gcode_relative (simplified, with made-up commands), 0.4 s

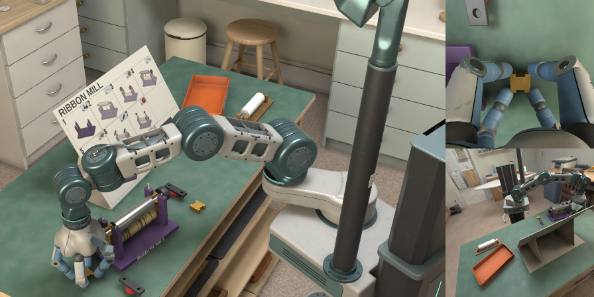R 344 595 18, 0 0 -100, 60 80 0, 38, tips 0 -27 158, 29 0 158, 0 29 158, -28 0 157. Base. Camera -579 1028 1090, 59 -55 -59, -67 -74 2

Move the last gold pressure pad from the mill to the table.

G91 G1 X0.0 Y0.3 Z0.9 A0.0 B0.0 C0.5 S40.3
M100 (thumb) 0.0 -11.3 3.3
M100 (index) 14.3 0.0 4.8
M100 (middle) 0.0 17.0 5.9
M100 (ring) -13.0 0.0 4.0
